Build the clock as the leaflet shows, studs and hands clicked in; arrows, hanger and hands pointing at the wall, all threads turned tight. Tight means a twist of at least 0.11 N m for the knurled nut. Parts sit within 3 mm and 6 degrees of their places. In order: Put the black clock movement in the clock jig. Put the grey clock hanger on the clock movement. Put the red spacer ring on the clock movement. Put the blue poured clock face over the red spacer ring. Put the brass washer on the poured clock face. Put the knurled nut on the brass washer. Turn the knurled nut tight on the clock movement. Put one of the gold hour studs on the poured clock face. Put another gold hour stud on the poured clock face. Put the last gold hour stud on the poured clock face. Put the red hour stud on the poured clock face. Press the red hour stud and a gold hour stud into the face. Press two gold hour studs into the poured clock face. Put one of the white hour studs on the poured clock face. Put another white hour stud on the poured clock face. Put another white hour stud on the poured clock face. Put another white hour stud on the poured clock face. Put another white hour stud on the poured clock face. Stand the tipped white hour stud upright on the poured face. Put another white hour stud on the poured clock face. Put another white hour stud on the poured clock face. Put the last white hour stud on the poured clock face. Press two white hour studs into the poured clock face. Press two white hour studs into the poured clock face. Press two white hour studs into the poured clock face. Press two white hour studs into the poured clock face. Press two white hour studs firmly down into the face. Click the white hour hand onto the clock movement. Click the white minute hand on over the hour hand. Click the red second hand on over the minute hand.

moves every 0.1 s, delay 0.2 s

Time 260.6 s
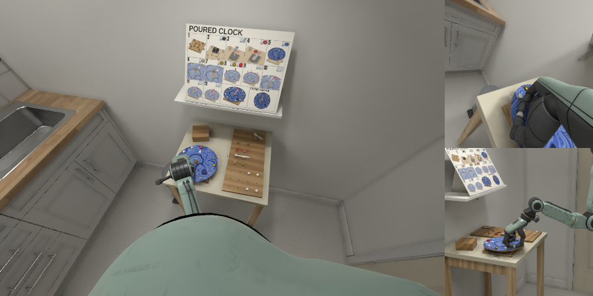C553 R450692355500600500469500595001t523540629i525568630m508553579r486550570e495663252 E483553

R502500499
R503500500
R502500501
R501501502
R500501502
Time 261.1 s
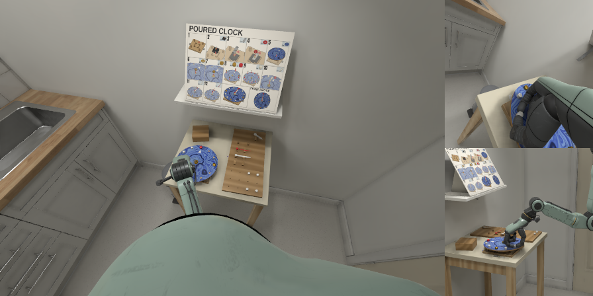C553 R451692355500600500469500595001t522541629i525568630m508553581r487550572e495663252 E483553

R499500502
R498500501
R499501499
hold
R500502499
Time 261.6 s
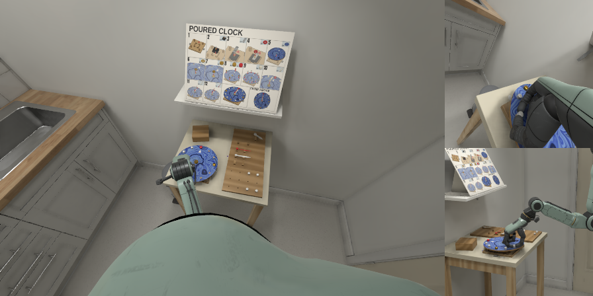C553 R451692355500600500469500595001t522540629i525568630m508553581r487550572e495663253 E483553

Rt500502499i500499500m500500501r500500501
hold
Ri500499500
Rt500501500
Rt500501500i500499500
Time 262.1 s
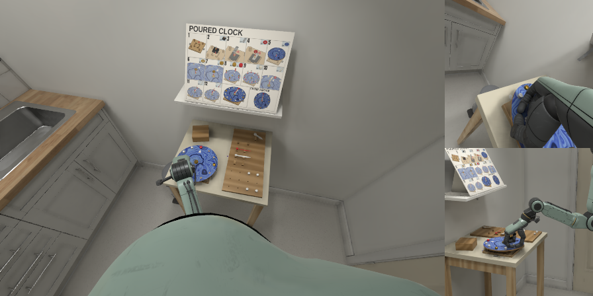C553 R451693355500600500469500595000t523543628i525566629m508553582r487550573e495663252 E483553

Rt500501500i500499500r500500499
Rt500499500i500501500m500499502r500499501
Rt500496501i499506501m500499504r500499504
Rt500494501i499509501m500499505r500499506
Ri499508501m500499504r500499505
Ri499506501m500500503
Rm500501502
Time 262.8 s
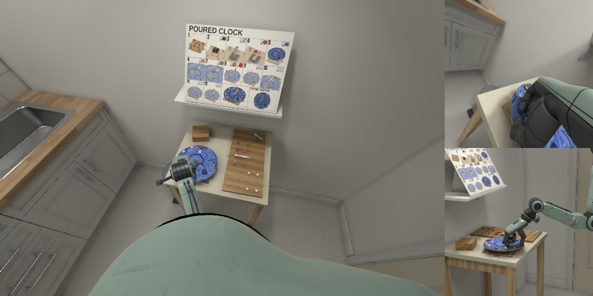C553 R451693355500600500469500595003t523539629i524572630m508552586r487549578e495663252 E483553

Rm500501502
R500500500i499502501
R500496500
R502492500
R513491501500498500500i500499500
R527493503500495500500i501498500
